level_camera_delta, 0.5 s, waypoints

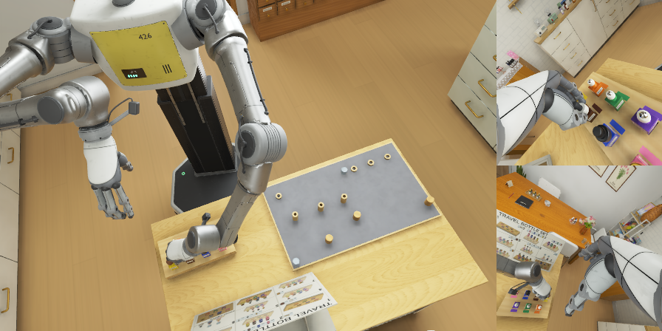R -375 706 369, 0 100 0, 5 0 -100, 104, tips 9 -10 133, 25 112 135, 7 113 135, -11 113 131. L -367 1166 343, 0 100 -1, 100 0 0, 16, tips 16 -34 134, 26 -68 135, 6 -66 135, -11 -46 60. Base. Camera 1253, -11 86 50, 99 13 0

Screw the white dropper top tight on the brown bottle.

R498500500500500500500 L500499500501557500502t500501500i500499500m500499500r500500500 B500500500
